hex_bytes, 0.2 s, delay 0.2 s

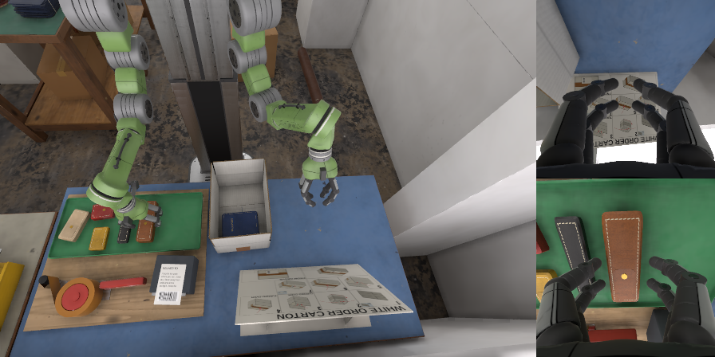R -387 858 284, 0 100 0, 100 0 7, 66, tips 18 -41 147, 18 41 146, -18 41 146, -18 -40 146. L 187 680 303, 13 89 -43, 99 -10 9, 20, tips 18 18 147, 18 -18 146, -18 -18 146, -18 18 146. Base. Camera 1713, 5 88 47, 100 -5 0

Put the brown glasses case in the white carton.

7FA8058128008008007AA800800800800800800800800800800800800800800800800800800D74800800800800800800800800800800800800800800800
